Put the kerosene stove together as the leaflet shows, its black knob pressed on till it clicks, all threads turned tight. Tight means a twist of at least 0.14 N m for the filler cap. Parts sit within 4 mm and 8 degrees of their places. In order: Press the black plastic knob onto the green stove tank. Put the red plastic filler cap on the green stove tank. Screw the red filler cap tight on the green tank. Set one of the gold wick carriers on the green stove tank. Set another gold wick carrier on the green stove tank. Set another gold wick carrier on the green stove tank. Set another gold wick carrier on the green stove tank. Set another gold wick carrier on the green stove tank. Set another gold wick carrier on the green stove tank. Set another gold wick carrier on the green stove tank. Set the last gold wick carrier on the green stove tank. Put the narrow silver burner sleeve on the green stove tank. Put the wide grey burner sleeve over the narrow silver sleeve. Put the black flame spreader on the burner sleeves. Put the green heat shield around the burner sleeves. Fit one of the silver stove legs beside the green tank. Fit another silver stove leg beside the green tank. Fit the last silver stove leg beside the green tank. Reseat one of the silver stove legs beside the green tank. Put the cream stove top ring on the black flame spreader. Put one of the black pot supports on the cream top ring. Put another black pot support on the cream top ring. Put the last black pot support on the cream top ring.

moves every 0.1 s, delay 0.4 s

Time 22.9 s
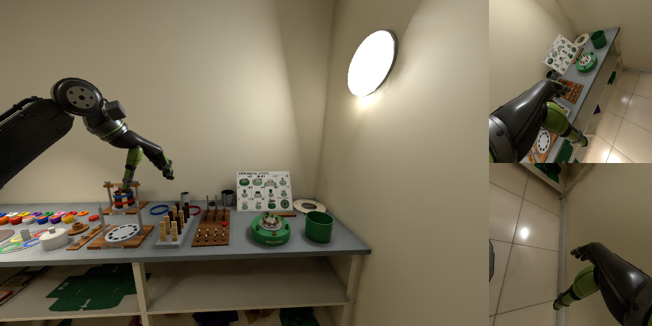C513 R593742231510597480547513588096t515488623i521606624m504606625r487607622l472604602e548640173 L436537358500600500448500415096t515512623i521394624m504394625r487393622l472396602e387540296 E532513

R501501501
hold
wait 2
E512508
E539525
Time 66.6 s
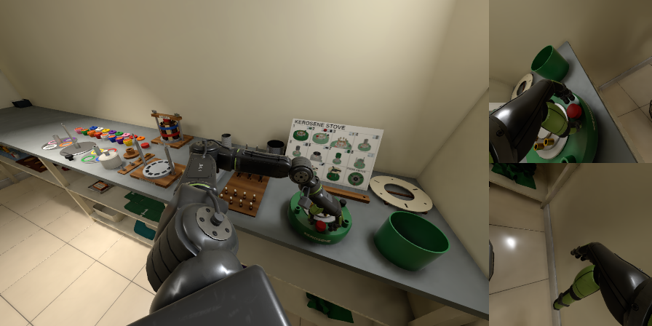C535 R576734177497597477588513546096t515488623i521606624m504606625r487607622l472604602e506632156 L563626336500600499405501531045t515483624i524424625m507423625r490460566l478461560e467572361 E566535

L502498500500457500500
L501498500500469500500
L500499500500482500500
hold
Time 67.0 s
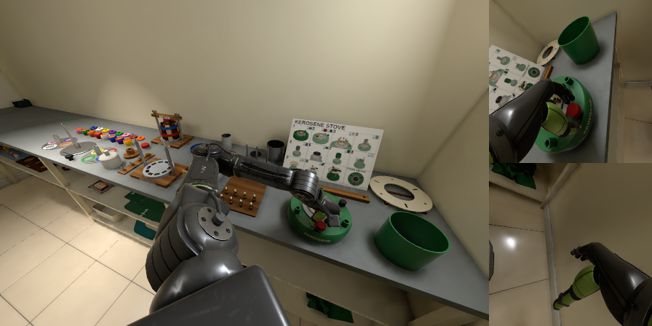C535 R576734177497597477588513546096t515488623i521606624m504606625r487607622l472604602e506632156 L563626336500600499407500463045t515483624i524424625m507423625r490460566l478461560e471576361 E566535

hold
L500499499500500501500
hold
hold
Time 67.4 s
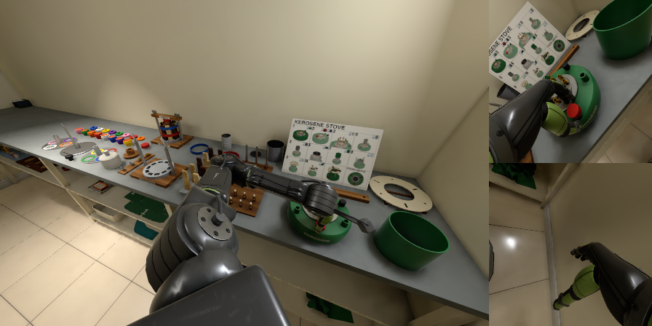C535 R576735177497597478588513546096t515488623i521606624m504606625r487607622l472604602e506632156 L563625336502600499435500424045t515483624i524424625m507423625r490460566l478461560e482584359 E566535

hold
Lt500495500i500504500m500504500
hold
Lt500495500i500504500m500505500
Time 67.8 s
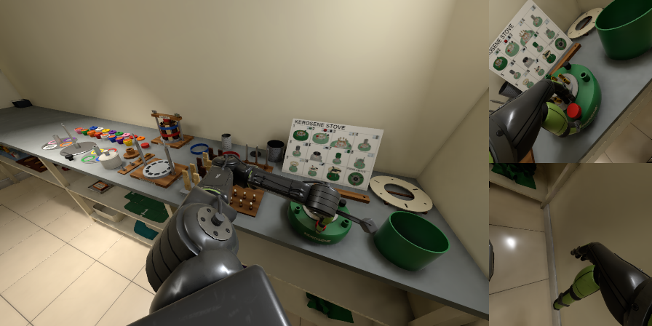C535 R576734177497597478588513546096t515488623i521606624m504606625r487607622l472604602e506632156 L564625336501600499436500423045t515483624i524424625m507423625r490460566l478461560e483584359 E566535

Lt500496500i500504500m500504500
Lt500496500i500504500m500504500
Lt499496500i500504500m500504500
Lt499496500i500504500m500504500
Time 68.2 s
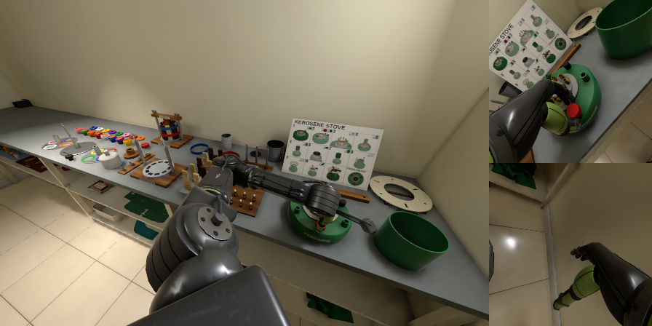C535 R576734177497597478588513546096t515488623i521606624m504606625r487607622l472604602e506632156 L564625336501600499436500423037t515479624i524427625m507427625r490460566l478461560e483584359 E566535

Lt500496500i500504500m500499500
Lt500497499i499500500m499501499
Lt501490497i499503499m499505498r500499498l501499498
Lt501484495i499507498m499509497r500500497
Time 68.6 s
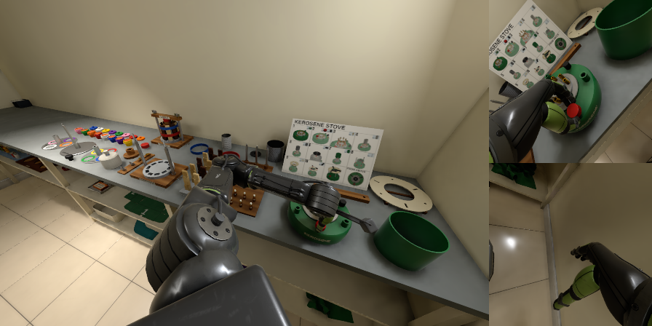C535 R576734177497597478588513546096t515488623i521606624m504606625r487607622l472604602e506632156 L564625336501600499436500423029t515475624i524432625m507431625r490460566l478461560e483584359 E566535

Lt502483495i499509498m500509497r500500497l501500497
L500499500501506500500r500500497l501500497
L500499500501516500500m500509498r500500497
L500500500500527500500r500500497l500500498
L500500500500538500500t500483496r500500497l500500498
L500500499500543500500
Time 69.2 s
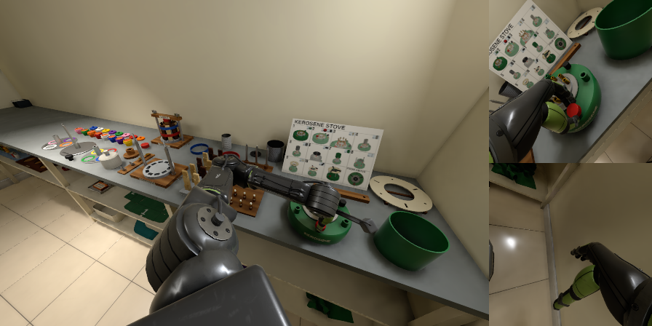C535 R576734177497597478588513546096t515488623i521606624m504606625r487607622l472604602e506632156 L564626336501600499436500423025t515472624i524433625m506432625r490460563l479460558e483584359 E566535

L500501499500544500500t499483495r500499497l500499498
L500501499500542500500
L500500499500540500500
L500500499499539500500m500508497r499499499l500499498
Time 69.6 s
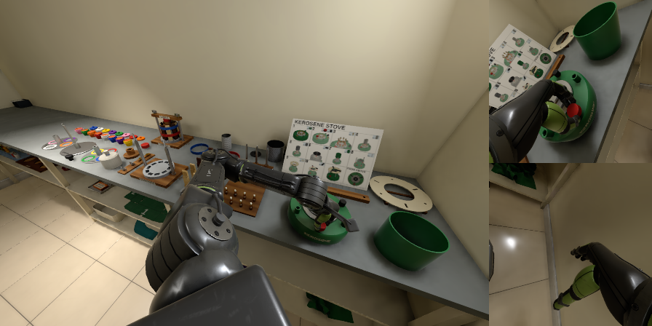C535 R576734177497597478588513546096t515488623i521606624m504606625r487607622l472604602e506632156 L563626336500600500411500454025t516472624i524433625m506433625r490460560l479460555e473578361 E566535

L500500498499540500500
L500500498500541499500
L500500498500543499500r500498499
L501499498500546500500e532513500
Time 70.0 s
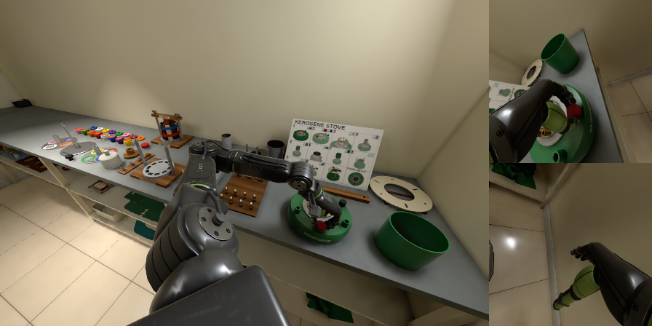C535 R576734177497597478588513546096t515488623i521606624m504606625r487607622l472604602e506632156 L563626336500600500400500507025t516472624i524433625m506432625r490459557l479459553e467572361 E566535

L501499497500546500500
L501499497500547500500
L501499497500540500500
L500499497500530500500
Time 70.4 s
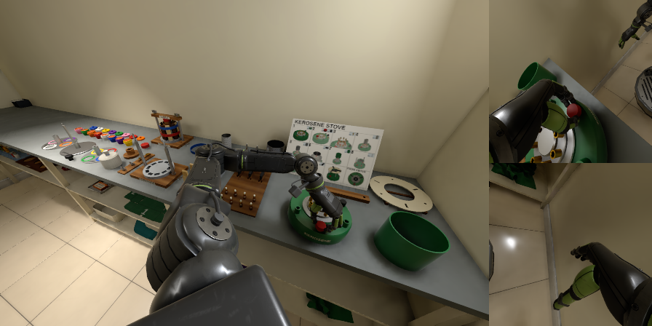C535 R576734177497597477588513546096t515488623i521606624m504606625r487607622l472604602e506632156 L563626337501600500422501562025t515472624i523433625m506432625r490458557l478459551e473576361 E566535

L500499497501518500500
L500499497501507500500
Lt499482495m500506498
hold
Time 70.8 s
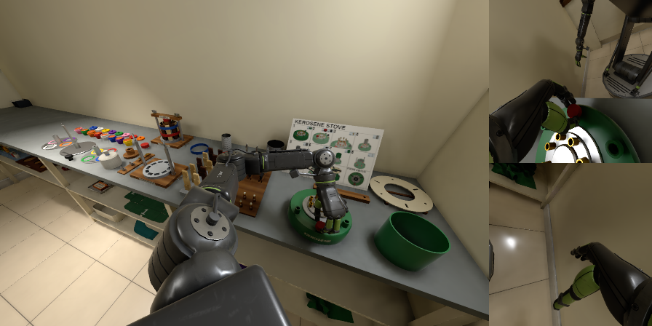C535 R576734177497597477588513546096t515488623i521606624m504606625r487607622l472604602e506632155 L563626337500600499484501599025t515473624i523434625m506433625r490457556l478459551e490581359 E566535

Lt498483495i499506498
Lt499492498i500503499m500503499
Lt501500500i500499500m500499500
Lt501502500i500497500m500498500
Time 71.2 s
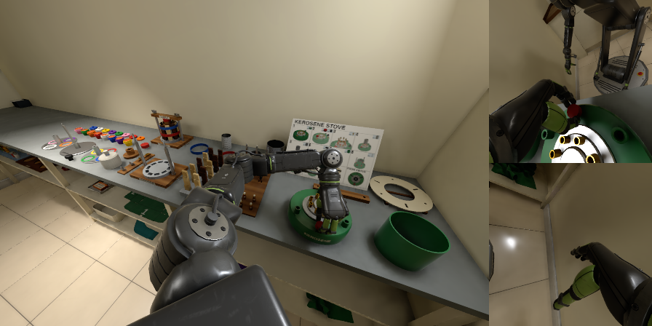C535 R576734177497597477588513546096t515488623i521606624m504606625r487607622l472604602e506632155 L563626337501600499500501600025t516474624i523434625m506434625r490457556l478459551e494582358 E566535

Lt500503500i500495500m500495500
Lt499507500i500491500m500491500r500502502l500501501
Lt499507499r500503504l500501503
Lt499505499r500502506l501503504
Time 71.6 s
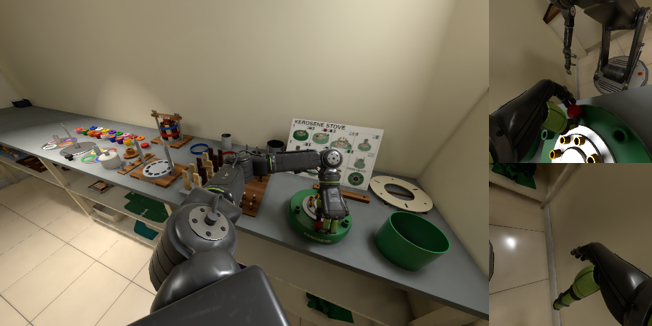C535 R576734177497597477588513546096t515488623i521606624m504606625r487607622l472604602e506632155 L563626337500600499500501600027t515475624i524434625m506433625r490457556l478459551e494582358 E566535

Lt500502500l501501505
L500499499500493500500t500500501r500500503
L499499499500481500500i500499500r500500502l500500503
L498499500500467500500t500499500r500500502
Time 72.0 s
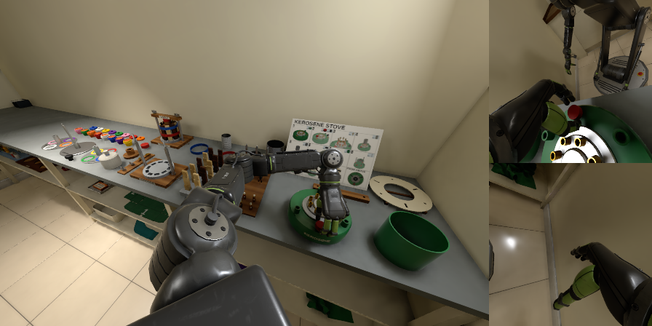C535 R576735177497597477588513546096t515488623i521606624m504606625r487607622l472604602e506632156 L563626336500600499500501600042t515482624i523425625m506425625r490459558l478459552e494582359 E566535

L498499500500456500500r500500502l500500502e458486506
L498499500500451500500r500500502
L499499499500451500500r500500502
L500499498500454500500
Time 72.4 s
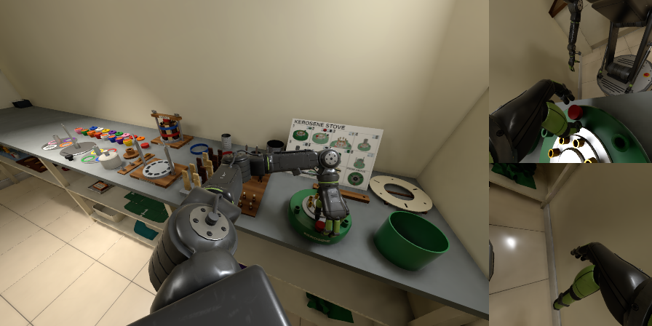C535 R576735177497597477588513546096t515488623i521606624m504606625r487607622l472604602e506632156 L563626336501600499492501600045t515484624i523424625m506424625r490460563l479461557e490581359 E566535

L500499498500458500500
L501499499500461500500
L501500499499462500500
L501500499499461500500
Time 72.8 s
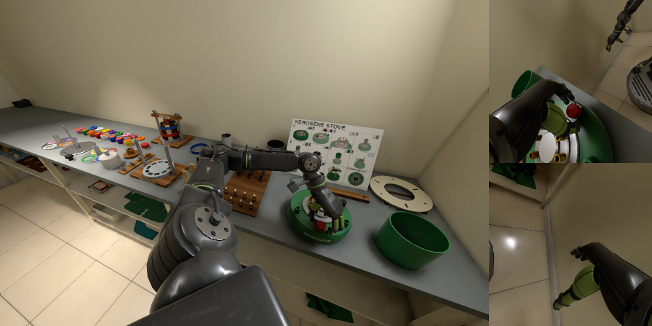C535 R576734177497597478588513546096t515488623i521606624m504606625r487607622l472604602e506632156 L563626337500600500432500574045t515483624i523423625m506424625r490460565l478461559e473575361 E566535

L501499499500460500500
L502498499500455500500
L502499500500450500500
L502499500500447500500
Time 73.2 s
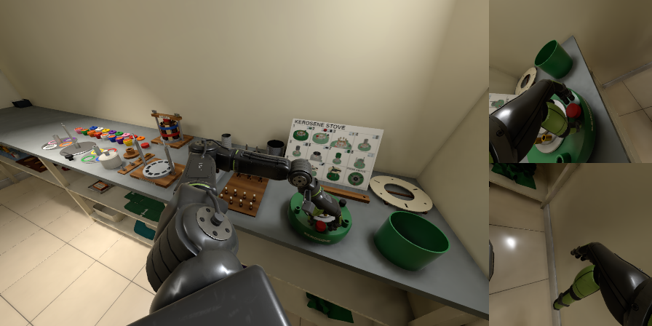C535 R576734177497597478588513546096t515488623i521606624m504606625r487607622l472604602e506632156 L563626336500600500402500521045t515483624i523423625m506424625r490460566l478461559e467572361 E566535

L502499499500448501500
L501499499500458501500
L501499499501471501500
L500499499501484501500
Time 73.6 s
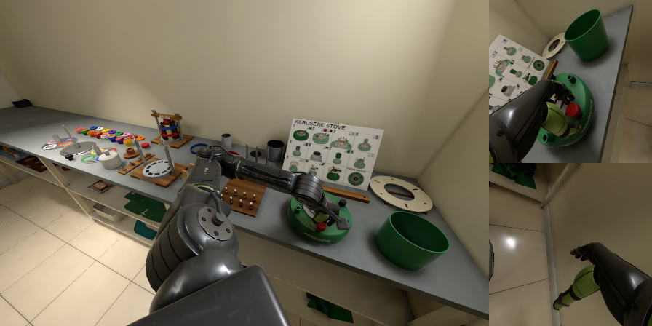C535 R576734177497597477588513546096t515488623i521606624m504606625r487607622l472604602e506632156 L563626336500600499413500451045t515483624i523423625m506424625r490460566l478461559e474578360 E566535

hold
hold
hold
hold
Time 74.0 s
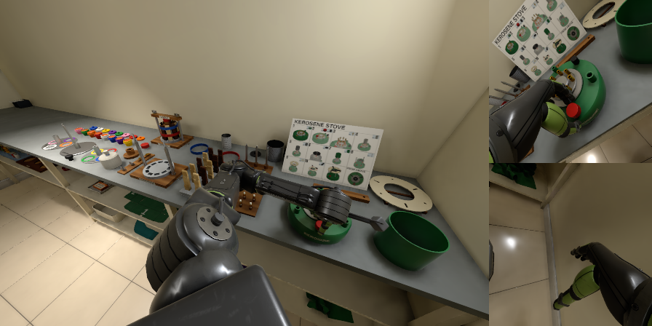C535 R576734177497597478588513546096t515488623i521606624m504606625r487607622l472604602e506632156 L564626336501600499458500409045t515483624i523423625m506424625r490460566l478461559e491589357 E566535

hold
Lt500495500i500504500m500504500
hold
Li500504500m500504500
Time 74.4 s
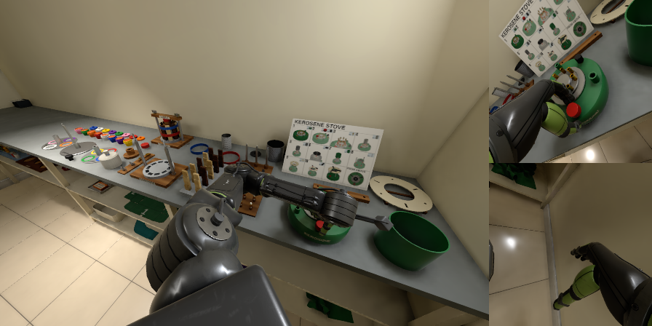C535 R576734177497597478588513546096t515488623i521606624m504606625r487607622l472604602e506632156 L564626336500600500463500407045t515483624i523423625m506424625r490460566l478461559e493590356 E566535

Lt500496500i500504500m500504500
Lt500496500m500504500
Lt500496500i500504500m500501500
Lt500496500i500504500m500499500
Lt500496500i500499500
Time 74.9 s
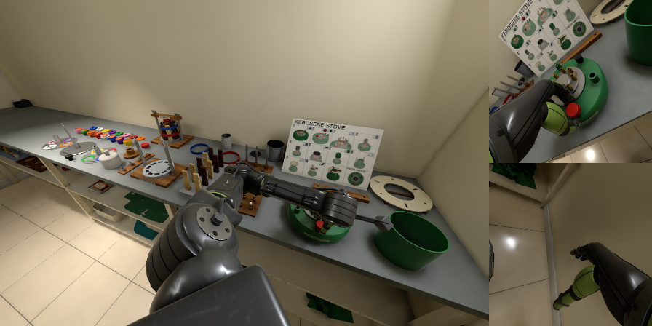C535 R576734177497597478588513546096t515488623i521606624m504606625r487607622l472604602e506632156 L564626336500600500463500407037t515479624i523427625m506428625r490460566l478461559e493590356 E566535

Lt500496500
Lt500496500
Lt500497499i500503500m500502500
Lt501490497i499506499m500506498r500500497l501500498
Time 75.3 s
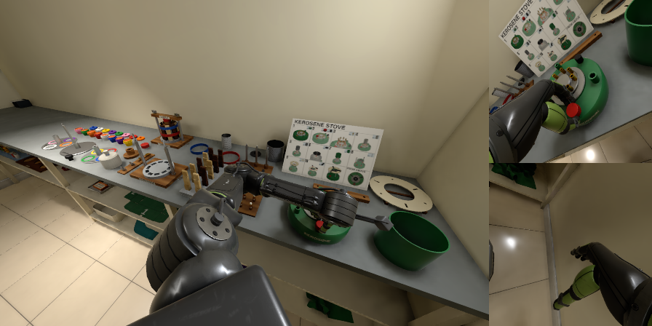C535 R576734177497597477588513546096t515488623i521606624m504606625r487607622l472604602e506632156 L564626336500600500463500407029t515474624i524431625m506429625r490460566l478461559e493590356 E566535

Lt501484495i499509498m500509497
Lt501483495i499509498r500500497l501499497
L500499500500506500500m500508498r500500497
L499499500500517500500r500500497l500500498
L499499500500531499500r500500497l500500498
L499500501500542500500r500500497l500500498
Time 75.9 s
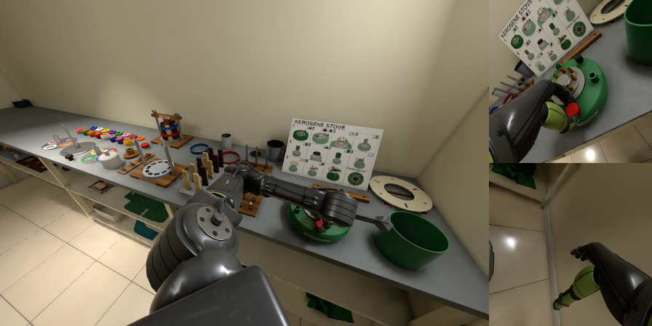C535 R576734177497597478588513546096t515488623i521606624m504606625r487607622l472604602e506632156 L564626336500600500463500407025t515470624i524431625m506430625r490460564l479461557e493590356 E566535

L499499501500549500500
L499499501500551500500r500499497l500499498
L500500501500549500500e469471503
L500500501500543499500
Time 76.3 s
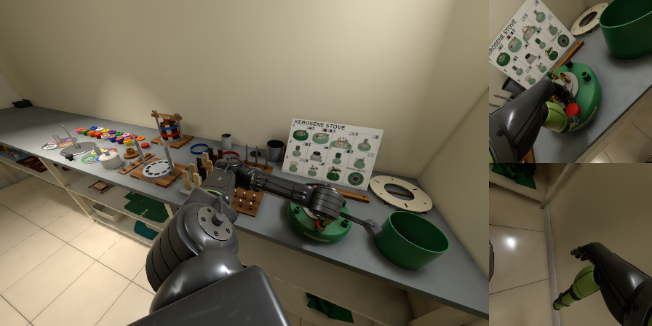C535 R576734177497597478588513546096t515488623i521606624m504606625r487607622l472604602e506632156 L563626336500600500434500425025t515471624i524432625m506431625r490460560l479460554e485586358 E566535

L500499501499539499500r500499499l500499499
L500499500499539499500
L500499500500539499500
L500499500500539500500r499499499
